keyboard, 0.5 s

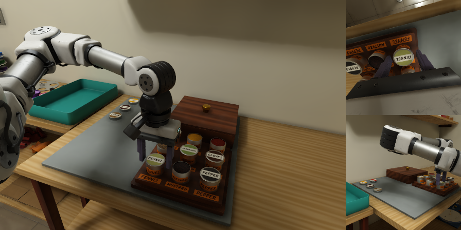R -29 364 419, 0 100 0, -95 0 31, 65. Base. Camera 1302, 2 48 88, 100 -5 0

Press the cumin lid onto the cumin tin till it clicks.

> a18 r35 w32
